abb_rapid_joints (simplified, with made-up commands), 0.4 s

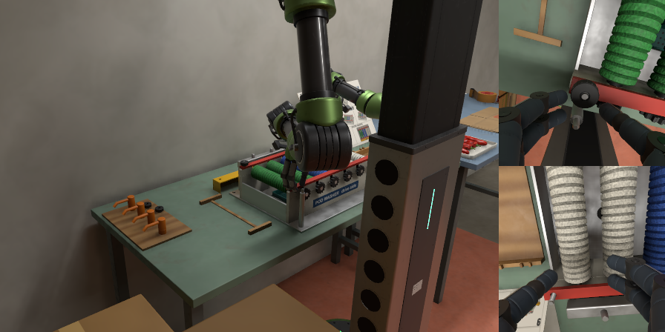R joints 2 -9 112 -41 -98 -99, 397 -301 167, 1 0 -100, 0 100 0, 53, tips 0 -35 145, 12 35 147, -12 35 147. L joints -31 -36 125 33 -66 124, 206 74 135, -3 1 -100, 17 -99 -1, 34, tips 0 28 145, 12 -24 146, -12 -24 146. Torso joints 772. Base. Camera -655 990 719, 71 -59 -39, -65 -76 0
T_ROB_R: MoveAbsJ [1.5,-8.9,111.6,-40.6,-98.4,-99.5], v10, fine, tool0;
T_ROB_R: g_MoveTo 53.0;
T_ROB_R: Set_thumb [0.0,-35.1,145.1];
T_ROB_R: Set_index [11.5,35.1,146.7];
T_ROB_R: Set_middle [-11.5,35.1,146.6];
T_ROB_L: MoveAbsJ [-31.4,-36.3,125.4,32.9,-66.1,124.3], v10, fine, tool0;
T_ROB_L: g_MoveTo 34.2;
T_ROB_L: Set_thumb [0.0,27.5,145.4];
T_ROB_L: Set_index [11.5,-23.9,146.4];
T_ROB_L: Set_middle [-11.5,-23.6,146.3];
Set_torso [772.1];
Set_base [0.0,0.0,0.0];

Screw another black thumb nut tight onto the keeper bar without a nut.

T_ROB_R: MoveAbsJ [1.5,-9.0,111.8,-40.6,-98.4,-99.5], v30, fine, tool0;
T_ROB_R: g_MoveTo 53.4;
T_ROB_R: Set_thumb [0.0,-35.3,145.2];
T_ROB_L: MoveAbsJ [-40.1,-38.5,126.5,12.9,-49.6,160.1], v200, fine, tool0;
T_ROB_L: g_MoveTo 2.3;
T_ROB_L: Set_thumb [0.0,-3.5,132.4];
T_ROB_L: Set_index [11.5,0.7,137.7];
T_ROB_L: Set_middle [-11.5,-0.2,137.9];
Set_base [1.3,-0.1,0.0];
